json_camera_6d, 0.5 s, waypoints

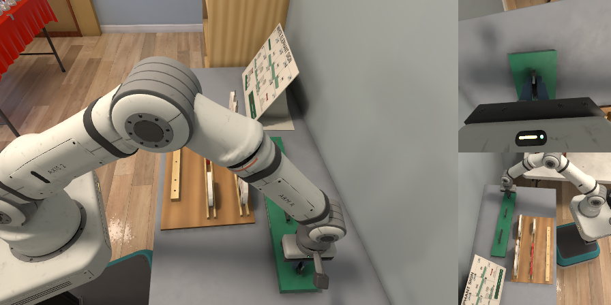R 175 281 674, -3 68 73, -100 1 -6, 9. Base. Camera 732, 3 -68 -73
{"arm": {"position": [0.175, 0.281, 0.674], "rotation": [0.049, 0.735, -0.676, -0.998, 0.015, -0.056], "gripper": 0.009}, "base": [0.000, 0.000, 0.000]}

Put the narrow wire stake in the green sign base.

{"arm": {"position": [0.175, 0.283, 0.676], "rotation": [0.049, 0.735, -0.676, -0.998, 0.015, -0.056], "gripper": 0.040}, "base": [0.000, 0.000, 0.000]}
